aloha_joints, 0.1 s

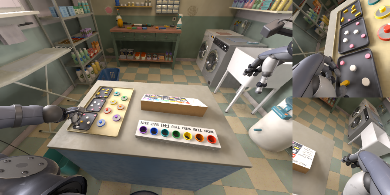R joints 93 45 -57 100 -112 101 -134, 567 -222 339, 0 0 -100, 100 0 0, 96, tips 15 -12 123, 21 106 124, 4 106 125, -13 107 122, -28 104 102. L joints 36 109 -74 123 32 -40 92, 351 531 20, 0 0 -100, -81 -58 -1, 10, tips 18 -29 106, 17 -65 108, 6 -43 74, -10 -40 66, -21 -39 60. Torso joints 655. Base. Head 20 42. Camera 128 28 553, 70 25 -67, 34 -94 0
[0.632, 1.896, -1.295, 2.149, 0.560, -0.696, 1.602, 0.11, 0.018, -0.029, 0.106, 0.017, -0.065, 0.108, 0.006, -0.043, 0.074, -0.010, -0.040, 0.066, -0.021, -0.039, 0.060, 1.620, 0.782, -0.994, 1.753, -1.957, 1.762, -2.331, 1.00, 0.015, -0.012, 0.123, 0.021, 0.106, 0.124, 0.004, 0.106, 0.125, -0.013, 0.107, 0.122, -0.028, 0.104, 0.102, 0.655, 0.000, 0.000, 0.000, 0.347, 0.736]

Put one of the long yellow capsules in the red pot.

[0.639, 1.856, -1.322, 2.140, 0.515, -0.746, 1.676, 0.11, 0.018, -0.029, 0.106, 0.017, -0.065, 0.108, 0.006, -0.043, 0.074, -0.010, -0.040, 0.066, -0.021, -0.039, 0.060, 1.620, 0.783, -0.993, 1.753, -1.957, 1.762, -2.330, 1.00, 0.015, -0.012, 0.123, 0.021, 0.106, 0.124, 0.004, 0.106, 0.125, -0.013, 0.107, 0.122, -0.028, 0.104, 0.102, 0.655, 0.000, 0.000, 0.000, 0.347, 0.736]
